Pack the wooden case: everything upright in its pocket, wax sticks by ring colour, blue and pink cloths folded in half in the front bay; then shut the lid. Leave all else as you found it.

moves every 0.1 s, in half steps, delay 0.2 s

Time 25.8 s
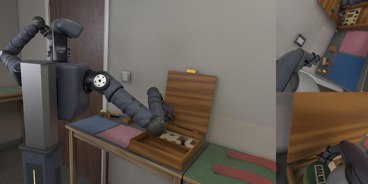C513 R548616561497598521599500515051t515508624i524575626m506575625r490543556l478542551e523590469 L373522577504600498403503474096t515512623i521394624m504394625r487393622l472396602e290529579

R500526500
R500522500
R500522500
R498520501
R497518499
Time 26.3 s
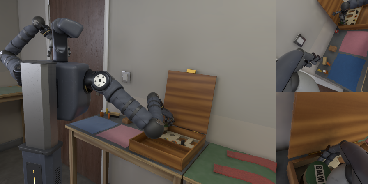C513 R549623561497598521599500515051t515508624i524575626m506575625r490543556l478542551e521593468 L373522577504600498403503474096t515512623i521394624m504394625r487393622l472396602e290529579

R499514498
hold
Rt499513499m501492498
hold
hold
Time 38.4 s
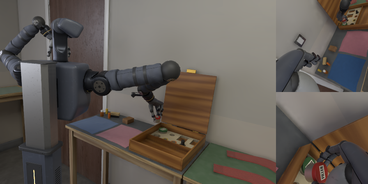C513 R535609555523595480566500575037t515520624i524572625m506572625r490542556l478541551e535526479 L373522577504600498403503474096t515512623i521394624m504394625r487393622l472396602e290529579

R506510467500530500500
R504522474500524500500
R502530484498514501500
R501534493
R500536500
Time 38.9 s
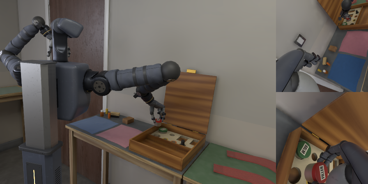C513 R536612546517595475584500555037t515520624i524572625m506572625r490542556l478541551e536529480 L372522577504600498403503474096t515512623i521394624m504394625r487393622l472396602e290529579

R500534500
R500528500
R500524500
R500524500
R500522500
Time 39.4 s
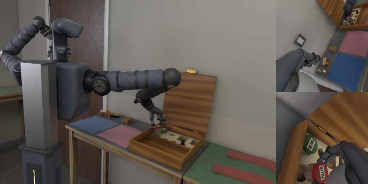C513 R536621546516595474584500554037t515520624i524572625m506572625r490542556l478541551e538536481 L373522577504600498403503474096t515512623i521394624m504394625r487393622l472396602e290529579

R497520499
R497516499
R500510500
hold
hold
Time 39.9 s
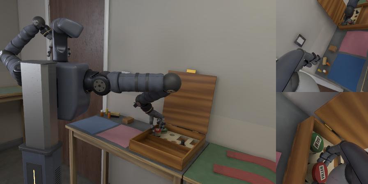C513 R535627546516595474584501554037t515520624i524572625m506572625r490542556l478541551e539541482 L373522577504600498403503474096t515512623i521394624m504394625r487393622l472396602e290529579

hold
R501502502
R501508502
R501510502
R500510500
R498510501
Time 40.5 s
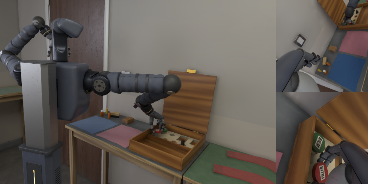C513 R536628546516595474584500554037t515520624i524572625m506572625r490542556l478541551e539543482 L373522577504600498403503474096t515512623i521394624m504394625r487393622l472396602e290529579

R498510501
R500510500
R500508500
R500506500
R499502498
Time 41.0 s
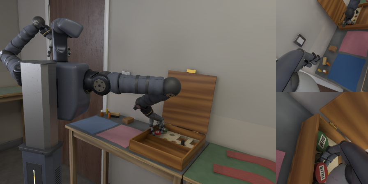C513 R536631546516595474584500554037t515520624i524572625m506572625r490542556l478541551e539545482 L373522577504600498403503474096t515512623i521394624m504394625r487393622l472396602e290529579

R499500498
hold
Rt500508499i500496500m500495499r500501500
Rt500503500i500499500m500498500
Rt500499500i500501500m500501500r500499500
Rt500498500i500502500m500502500r500499500
Rt500497500i500503500m500504500
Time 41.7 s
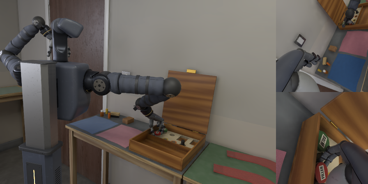C513 R536631546516595474584500554041t515518624i524574626m506574625r490542556l478541551e539545482 L373522577504600498403503474096t515512623i521394624m504394625r487393622l472396602e290529579

Rt500496500i500504500m500504500
Rt500497500i500504500m500504500r500500503l500499501
Rr500499504l500498505
Rr500499507l500499504
Rl500499503
Rr500500504l501500502
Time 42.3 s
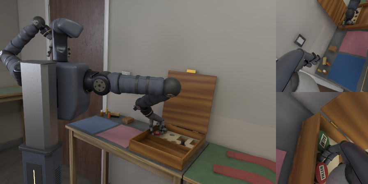C513 R536632546516595474584500554049t515515624i524578626m506579626r490541561l478540555e539545482 L373522577504600498403503474096t515512623i521394624m504394625r487393622l472396602e290529579

hold
Rr500500502l500500502
R500500500l500500502
hold
R500498500
R500488500l500500501
R500476500
R500464500
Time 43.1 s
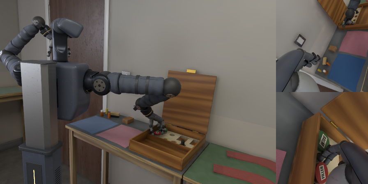C513 R536631546516595474584501554049t515515624i524578626m506579626r490541566l478540559e539544482 L373522577504600498403503474096t515512623i521394624m504394625r487393622l472396602e290529579

R500456500
R500456500
R498456501
R497454503
R494454507500498500500i500501500m500501500
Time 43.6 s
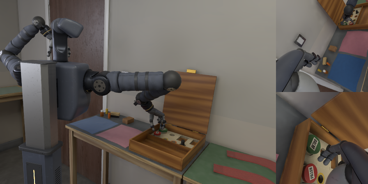C513 R535621546516595474584500554049t515515624i524578626m506579626r490541566l478539559e538534481 L373522577504600498403503474096t515512623i521394624m504394625r487393622l472396602e290529579

R481458521500494500500
R464464539501490502500t500499500i500501500
R451478553501484502500
R443488561501482502500i500501500m500501500
R441494562499482503500
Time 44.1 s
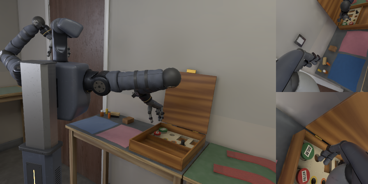C513 R530609552517595475581500559050t515514624i524579626m506579626r490541566l478539559e539543482 L372522577504600498403503474096t515512623i521394624m504394625r487393622l472396602e290529579

R440494563499480503500t500499500i500502500m500501500
R437492566501480502500i500501500
R437490566501480502500t500498500i500501500m500501500
R439492565501480502500t500499500e478538587
R439492565501482502500t500499500i500501500m500501500e488504585
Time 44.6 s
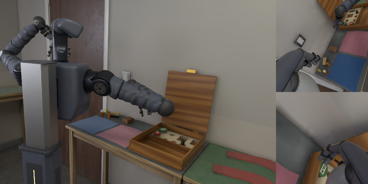C513 R514607570519596479569502573052t515513624i524581626m506581626r490541566l478539559e534580502 L373522577504600498403503474096t515512623i521394624m504394625r487393622l472396602e290529579

R440494564502482504500e489490581
R441496562502482504500t500499500i500501500m500501500e481496573
R443498561499482503500e478498570
R444500563499484503500t500499500i500501500m500501500e473498570
R447504564501484502500t500499500
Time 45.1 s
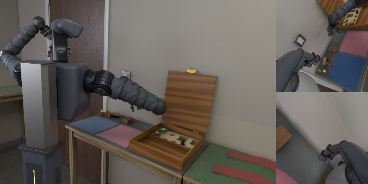C513 R497605588521596482555504584055t515512624i524582626m506582626r490541566l478539559e529580524 L373522577504600498403503474096t515512623i521394624m504394625r487393622l472396602e290529579

R449506563501484502500t500499500i500501500m500501500
R450508562499486503500
R450510562499486503500t500499500i500501500m500501500
R450512562500486500500
R452512562500488500500t500499500m500501500
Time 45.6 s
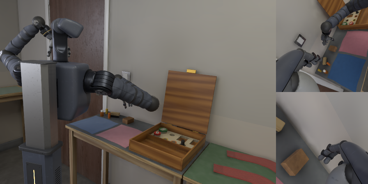C513 R483607606521596484542506591057t515511624i524583626m506583625r490541566l478539559e519583541 L373522577504600498403503474096t515512623i521394624m504394625r487393622l472396602e290529579

R452510562498488501500
R452512562499486503500t500499500i500501500m500501500
R452512562501486502500e459494541
R451514560500488500500t500499500m500501500e456492540
R455518558500488500500e457496536
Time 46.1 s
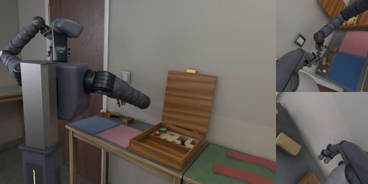C513 R470610623523596485530508595059t515510624i524584626m506584625r490541566l478539559e507583554 L372522577504600498403503474096t515512623i521394624m504394625r487393622l472396602e290529579

R461524551501490502500
R473532540501492502500
R484538529500494500500
R494542516
R499538507
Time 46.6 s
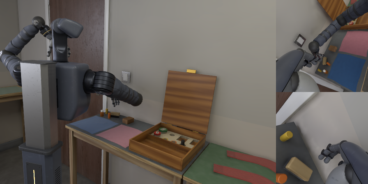C513 R460617637524596486521509597060t515509625i524584626m506585625r490541566l478539559e496583561 L372522577504600498403503474096t515512623i521394624m504394625r487393622l472396602e290529579

R502532504
R501526502
R503514501
R500504500
hold
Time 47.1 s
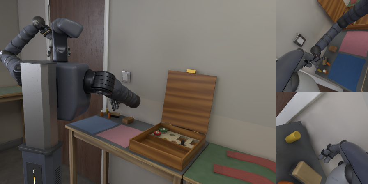C513 R459626639524596486520509598060t515509625i524584626m506585625r490541566l478539559e495586561 L373522577504600498403503474096t515512623i521394624m504394625r487393622l472396602e290529579

hold
R500506500
R500514500
R500518500
R501516502
R501516502
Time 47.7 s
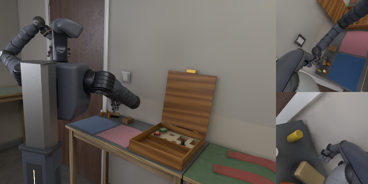C513 R459629639524596486520509598060t515509625i524584626m506585625r490541566l478539559e495587560 L373522577504600498403503474096t515512623i521394624m504394625r487393622l472396602e290529579

R500516500
R500516500
R501514502
R500508500
hold
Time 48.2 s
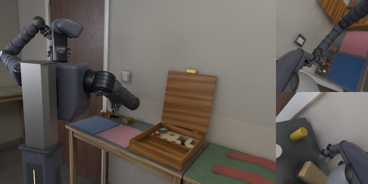C513 R460633640524596486520509598060t515509625i524584626m506585625r490541566l478539559e494589559 L373522577504600498403503474096t515512623i521394624m504394625r487393622l472396602e290529579

R502500499
Rt500504500i500496500m500496500
Rt500505500m500495500
Ri500495500m500495500
Rt500504500i500495500m500495500
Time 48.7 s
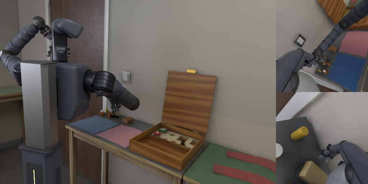C513 R460633640524596486520509598054t515512625i524581626m506582625r490541566l478539559e494589559 L373522577504600498403503474096t515512623i521394624m504394625r487393622l472396602e290529579

Rt500499500i500495500m500495500
Ri500494500m500495500
Ri500494500m500495500
Ri500494500m500495500
Ri500494500m500495500
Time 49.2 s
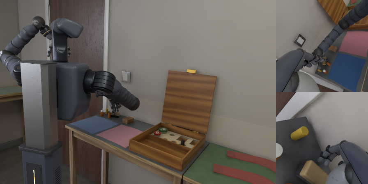C513 R460633640524596486520509598046t515512625i524573626m506574625r490541566l478539559e494589559 L373522577504600498403503474096t515512623i521394624m504394625r487393622l472396602e290529579

Ri500494500m500495500
Ri500494500m500495500
Ri500494500m500495500
Ri500494500m500495500
Ri500494500m500495500
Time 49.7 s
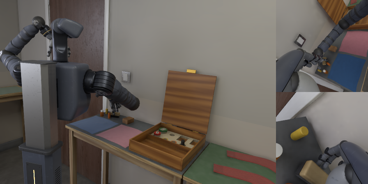C513 R460633640524596486520509598038t515512625i524564626m506566625r490541566l478539559e494589559 L373522577504600498403503474096t515512623i521394624m504394625r487393622l472396602e290529579

Ri499493500m500495500
Ri499493500m500495500
Ri499499499m500495500
Ri500500499m500494500
Rm500494500
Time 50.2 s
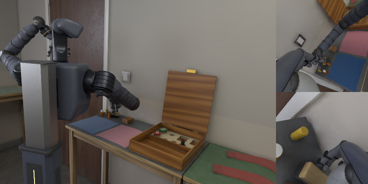C513 R460633640524596486520509598033t514510625i524557626m506558626r490541566l478539559e494589559 L372522577504600498403503474096t515512623i521394624m504394625r487393622l472396602e290529579

Rt501507499i500497499m500499499
Rt501512499i499495499m500498498r500500499l501500499
Rt501516499i499494498m500496497r500500497l501500497
Rt501516499i499493498m500494497
Rm499493497r500500497
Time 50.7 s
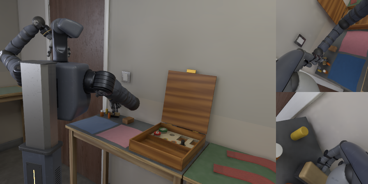C513 R460633640524596486520509598030t515512624i524557626m506557626r490541565l479540558e494589559 L373522577504600498403503474096t515512623i521394624m504394625r487393622l472396602e290529579

Rr500500497l500500498
Rl500500498
Ri498493497r500500497l500501498
Rr500500497l501501498
hold
R500498500m500494497r500501498l500501498
R499488498
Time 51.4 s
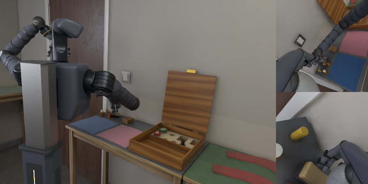C513 R460633640524596486520509598030t515512625i524557625m506557626r490540559l479540554e494589559 L372522577504600498403503474096t515512623i521394624m504394625r487393622l472396602e290529579

R497474499
R497462499r499501499l500501499e508480508
R498456494
R503452486500498500500
R511450474500496500500t500515498r500501499l500500499
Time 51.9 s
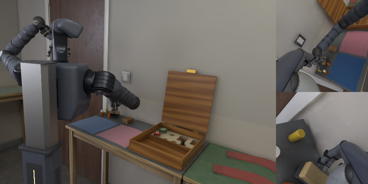C513 R459627639524596487520509598030t515512625i524557625m506557626r490542557l478542552e495586561 L373522577504600498403503474096t515512623i521394624m504394625r487393622l472396602e290529579

R522452454498492501500
R529458436498488501500
R536462426500488500500
R540464425500488500500
R547468426498486501500
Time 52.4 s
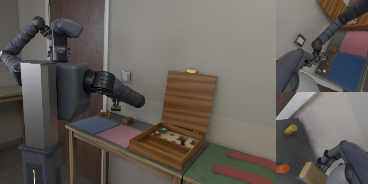C513 R464615628525596489513508599029t514513624i524557625m506557626r490543556l478542551e508584553 L372522577504600498403503474096t515512623i521394624m504394625r487393622l472396602e290529579

R554476427498484501500e569480432
R564484430498482501500e572474419
R571492433498482501500
R577496435498482501500
R577498437498482501500
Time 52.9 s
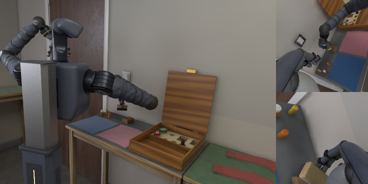C513 R479608608526596492498508600029t514513624i524557625m506557626r490543556l478542551e526578532 L372522577504600498403503474096t515512623i521394624m504394625r487393622l472396602e290529579

R577498437500482500500
R577498437500482500500
R577498437500480500500
R578498439500480500500
R578498439498482501500
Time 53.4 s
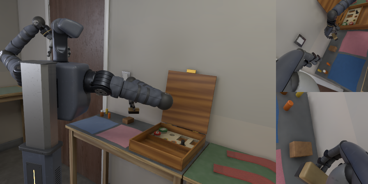C513 R500607590527596497481508598029t514513624i524557625m506557626r490543556l478542551e539563500 L373522577504600498403503474096t515512623i521394624m504394625r487393622l472396602e290529579

R577500437498482501500t502514499
R577500437500482500500
R578498439500482500500
R578498439500480500500e472430440
R578498439500480500500e472448444
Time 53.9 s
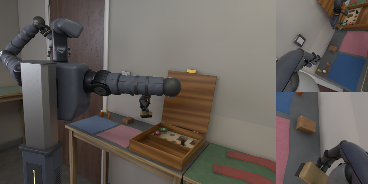C513 R521607573527596501463509593030t515512625i524557625m506557626r490543556l478542551e536537474 L373522577504600498403503474096t515512623i521394624m504394625r487393622l472396602e290529579

R579498440500482500500e475464456
R577498441500482500500e479484461
R576498444500480500500
R575500446500480500500
R573502452500480500500
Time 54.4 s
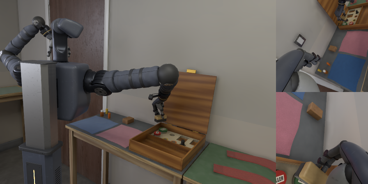C513 R543607556526596507448508585030t515512625i524557625m506557626r490543556l478542551e530529461 L373522577504600498403503474096t515512623i521394624m504394625r487393622l472396602e290529579

R575502455499480498500
R573502458497480499500
R572502459498480501500
R571502461500482500500
R572502461499482498500
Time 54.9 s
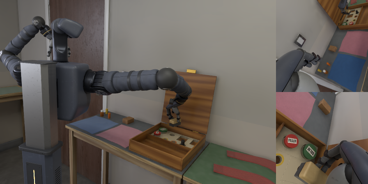C513 R563607543525596511433508574030t515512625i524557625m506557626r490543556l478542551e530534460 L373522577504600498403503474096t515512623i521394624m504394625r487393622l472396602e290529579

R571502461499482498500
R571504463499482498500
R560514468500486500500
R548526475498490501500
R529532486499494498500
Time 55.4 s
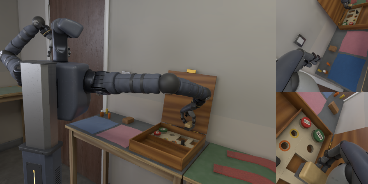C513 R582608533522596516422508562030t515512625i524557625m506557626r490543556l478542551e534540467 L373522577504600498403503474096t515512623i521394624m504394625r487393622l472396602e290529579

R510536493499496498500
R501534497
R499532498
R500530500
R500526500
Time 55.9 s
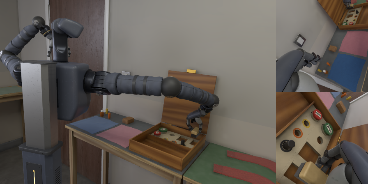C513 R587617530522596516419508558030t515512625i524557625m506557626r490543556l478542551e537544472 L373522577504600498403503474096t515512623i521394624m504394625r487393622l472396602e290529579

R500524500
R498522501
R498520501
R500518500
R500510500
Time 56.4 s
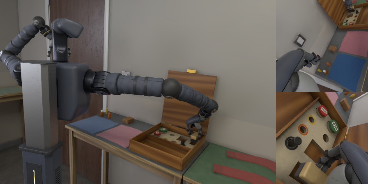C513 R587625530522596516419509558030t515512625i524557625m506557626r490543556l478542551e537546475 L373522577504600498403503474096t515512623i521394624m504394625r487393622l472396602e290529579

hold
hold
Rt500515498i499493498
hold
R500502500
R500506500
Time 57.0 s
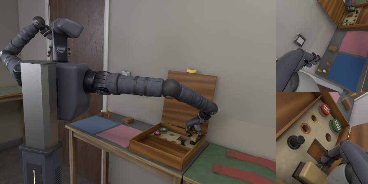C513 R587626530522596516419509558030t514513625i524557626m506557626r490543556l478542551e537546475 L373522577504600498403503474096t515512623i521394624m504394625r487393622l472396602e290529579

R500510500500502500500
R500510500
R500510500
R500510500
R498510501
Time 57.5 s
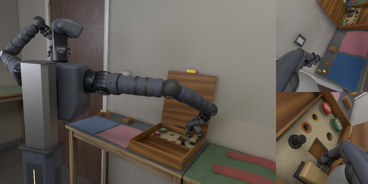C513 R588629530522596516420509559029t514513624i524557626m506557626r490543556l478542551e538547476 L373522577504600498403503474096t515512623i521394624m504394625r487393622l472396602e290529579

R498510501
R500508500
Rt502514498
hold
hold
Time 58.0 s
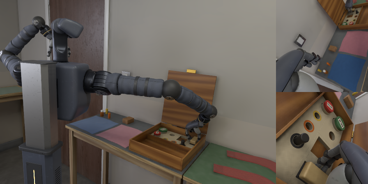C513 R587631530522596516419509559029t514513624i524557626m506557625r490543556l478542551e538547477 L372522577504600498403503474096t515512623i521394624m504394625r487393622l472396602e290529579

Rt502511499i499495498m500495498
Rt500504500i500498499m500498499
Rt500499500i500501500m500501500
Rt500498500i500502500m500503500
Rt500497500i500504500m500504500
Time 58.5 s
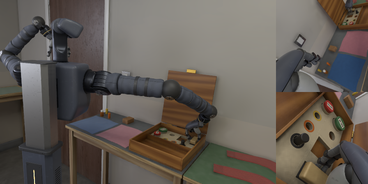C513 R587631530522596516419509559031t514511624i524557625m506557625r490543556l478542551e538547477 L372522577504600498403503474096t515512623i521394624m504394625r487393622l472396602e290529579

Rt500496500i500505500m500505500
Rt501492500i500519500m500519500r500500503l500498504
Rt501490500i499520500m500519500r500499504l500499503
Ri500516500m500518500r500498507l501498506
Rt501492499i499514499r500499504l500500503
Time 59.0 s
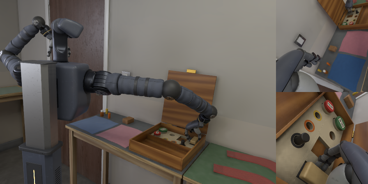C513 R587631530522596516419509559049t514506625i524569626m506571626r490542558l478541553e538547477 L373522577504600498403503474096t515512623i521394624m504394625r487393622l472396602e290529579

Ri500511499r500501503l500500503
Rt500503500i500504500r500499504l501499503
Rt499504500i500498501l501499503
Rt499504500
Rt500504500i500498500
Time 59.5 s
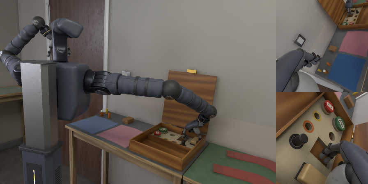C513 R587631530522596516419509559067t516504625i524587625m506584626r490541565l479539558e538547477 L372522577504600498403503474096t515512623i521394624m504394625r487393622l472396602e290529579

Rt500500499i500501500
R498496501t500505500i500498500m500498500r500500499l500500499
R498486501t500509500i500495500m500495499r500500497l500500497
R498474501t500502501i500501500m500500499r500501500l501500500
R497464499t500499500i500502500m500502500r500500501l500500501
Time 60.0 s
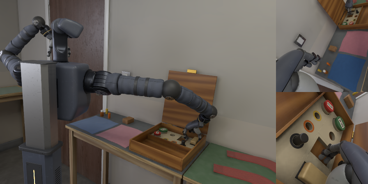C513 R587631530522596516419509559060t515509624i524583626m506583626r490540566l479539559e538547477 L373522577504600498403503474096t515512623i521394624m504394625r487393622l472396602e290529579

R497458499
R497454499l500500501
R496454502
R494454502
R486454508500502500500m500501500
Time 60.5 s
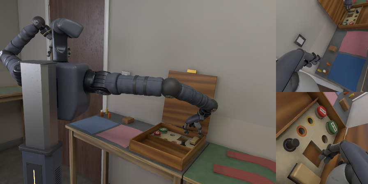C513 R587620530522596516419509559059t515510624i524584626m506583625r490540566l479539560e536543472 L373522577504600498403503474096t515512623i521394624m504394625r487393622l472396602e290529579

R467460520501502502500
R445470534502502504500
R430482545502502504500
R422490552503502503500t500499500i500501500m500501500
R419494554503502503500
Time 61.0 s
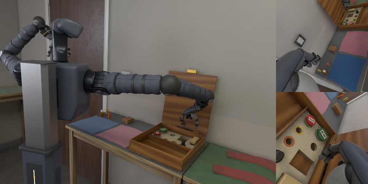C513 R578609536521596516420507560060t515510624i524584626m506584625r490540566l479539560e534539466 L373522577504600498403503474096t515512623i521394624m504394625r487393622l472396602e290529579

R419494554504502505500
R419494554504504505500
R420494553t500499500i500501500m500501500
R420494553502502504500
R421496555502502506500
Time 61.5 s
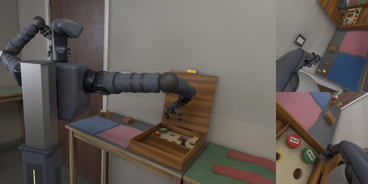C513 R556608551519596518422504562061t515509624i524585626m506585625r490540566l479539560e533537464 L373522577504600498403503474096t515512623i521394624m504394625r487393622l472396602e290529579

R424500556
R426500557503500501500
R429502558503500501500
R432504559
R434504560
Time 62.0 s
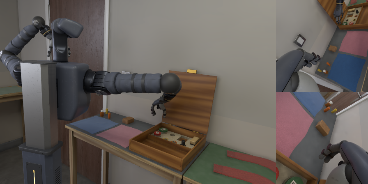C513 R535607567517597519422501563062t515508624i524586626m506586625r490540566l479539560e536540471 L373522577504600498403503474096t515512623i521394624m504394625r487393622l472396602e290529579

R434506560
R434506559
R434506559
R434504560
R434506560t500499500
